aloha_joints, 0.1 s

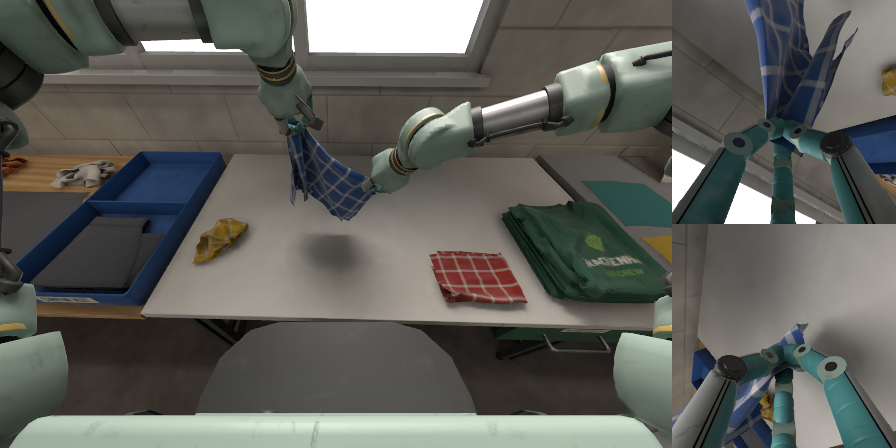R joints 119 31 -126 114 83 -51 -73, 571 -97 1049, 52 24 -82, -85 6 -52, 0, tips 0 -6 147, 6 2 148, -9 5 149. L joints 121 24 -102 96 114 -91 79, 601 90 1195, 54 -1 -84, -79 35 -51, 0, tips 0 6 148, 7 -2 149, -8 -6 149. Torso joints 397. Base. Head 0 49. Camera 105 0 1429, 66 0 -75, 0 -100 0
[2.106, 0.425, -1.788, 1.680, 1.982, -1.596, 1.384, 0.00, 0.000, 0.006, 0.148, 0.007, -0.002, 0.149, -0.008, -0.006, 0.149, 2.075, 0.535, -2.192, 1.986, 1.449, -0.895, -1.267, 0.00, 0.000, -0.006, 0.147, 0.006, 0.002, 0.148, -0.009, 0.005, 0.149, 0.397, 0.000, 0.000, 0.000, 0.000, 0.849]

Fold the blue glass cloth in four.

[2.058, 0.423, -1.771, 1.663, 1.974, -1.606, 1.223, 0.24, 0.000, -0.018, 0.132, -0.026, 0.015, 0.122, 0.024, 0.014, 0.123, 2.090, 0.551, -2.190, 1.929, 1.596, -0.925, -1.509, 0.22, 0.000, 0.017, 0.132, -0.023, -0.013, 0.124, 0.023, -0.013, 0.123, 0.398, 0.000, 0.000, 0.000, 0.000, 0.849]
